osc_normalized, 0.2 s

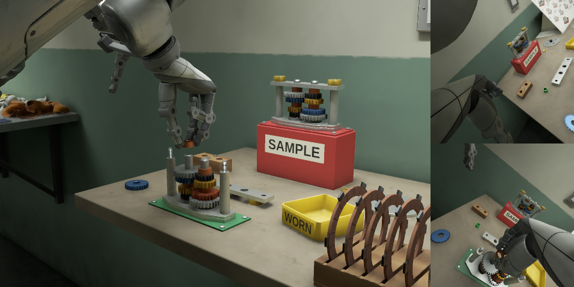R 503 197 127, 0 0 -100, 92 38 0, 15, tips 16 35 133, 26 67 135, 6 66 134, -11 46 61. L 500 479 189, 0 0 -100, -100 0 0, 104, tips 9 10 133, 25 -112 135, 6 -113 135, -11 -113 131. Camera 236 -559 303, 38 90 -23, 92 -39 -1

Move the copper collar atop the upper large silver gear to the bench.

[-0.084, 0.161, 0.062, 0.000, 0.000, 0.000, 1.00, 0.000, 0.000, 0.000, 0.000, 0.000, 0.000, 0.000, 0.000, 0.000, 0.000, 0.006, -0.005, 0.000, 0.000, 0.000, 0.000, 0.000, 0.000, -1.00, 0.000, 0.000, 0.000, 0.000, 0.000, 0.000, 0.000, 0.000, 0.000, 0.000, 0.000, 0.000]
